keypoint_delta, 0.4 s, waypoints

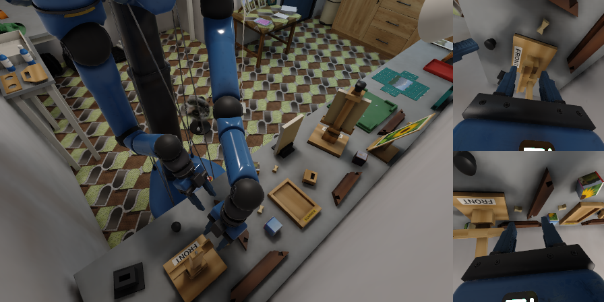R -46 692 334, 47 82 -33, 56 1 83, 52. L -13 684 208, -34 92 -17, 68 12 -73, 48. Base. Camera 1639, 2 79 61, 100 -3 0

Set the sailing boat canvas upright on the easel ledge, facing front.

R500500500 L537497533534505504512507478 B500500500
